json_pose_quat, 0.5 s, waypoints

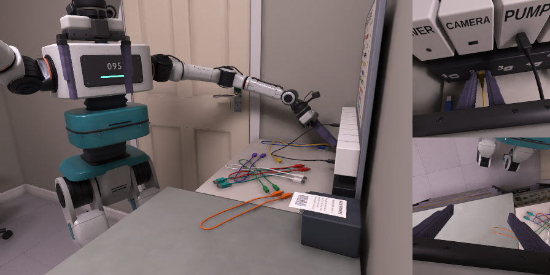R 351 -128 1133, 0 0 -100, 0 100 0, 128. L 585 704 852, 67 24 -70, 34 -94 0, 20. Base. Camera 1013 -390 1193, -71 64 -27, 68 73 -4
{"right": {"position": [0.351, -0.128, 1.133], "rotation": [0.000, -0.001, -1.000, -0.001], "gripper": 0.128}, "left": {"position": [0.585, 0.704, 0.852], "rotation": [0.067, -0.910, -0.158, -0.378], "gripper": 0.020}, "base": [0.000, 0.000, 0.000]}

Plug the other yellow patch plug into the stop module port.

{"left": {"position": [0.570, 0.699, 0.872], "rotation": [0.068, -0.909, -0.158, -0.379]}, "base": [0.000, 0.000, 0.001]}
